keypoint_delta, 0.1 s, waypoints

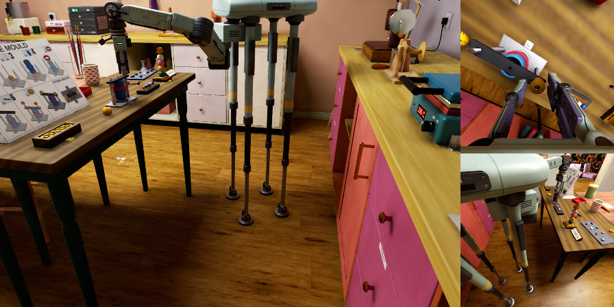R -476 287 1455, 0 100 1, -31 -1 95, 38. Base. Camera 1285, 0 43 90, 100 1 0

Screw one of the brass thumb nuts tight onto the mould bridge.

R502500500532500526465501472 B500500500
